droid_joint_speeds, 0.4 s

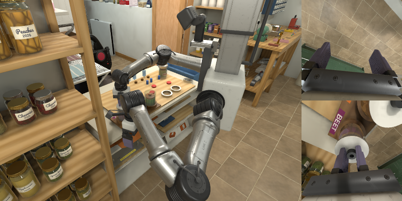R joints 107 -13 -108 62 -65 80 -42, 523 172 151, 0 0 -100, -93 -37 0, 21. L joints 137 95 -111 130 -75 112 -142, 299 449 223, 0 0 -100, 0 -100 0, 94. Torso joints 396. Base. Camera 33 917 756, 32 -77 -56, -92 -38 0

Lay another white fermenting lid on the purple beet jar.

[-0.02, -0.01, -0.01, 0.00, -0.01, -0.02, 0.01, 0.64, 0.00, 0.00, 0.00, 0.00, 0.00, 0.00, 0.00, 0.00, 0.000, 0.000, 0.000, 0.000]
